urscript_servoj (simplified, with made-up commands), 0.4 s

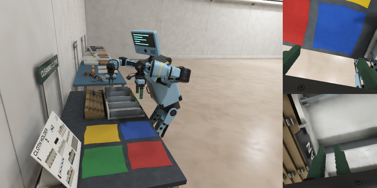R joints 121 43 -97 107 -84 87 -27, 475 -193 171, 0 0 -100, -100 -1 0, 18. L joints 46 110 -8 112 113 -99 18, 329 500 311, 0 0 -100, 0 -100 0, 110. Torso joints 446. Base. Camera 615 1643 743, -24 -91 -34, -97 24 4
right: servoj([2.1100, 0.7462, -1.6857, 1.8688, -1.4614, 1.5261, -0.4668])
right: rq_move(213)
left: servoj([0.8068, 1.9167, -0.1448, 1.9523, 1.9786, -1.7197, 0.3130])
left: rq_move(0)
set_torso([0.446])
set_base([0.000, 0.000, 0.0000])

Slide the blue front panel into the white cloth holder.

right: servoj([2.0772, 0.7191, -1.6787, 1.6031, -1.4804, 1.5381, -0.7026])
set_base([0.000, 0.000, -0.0001])
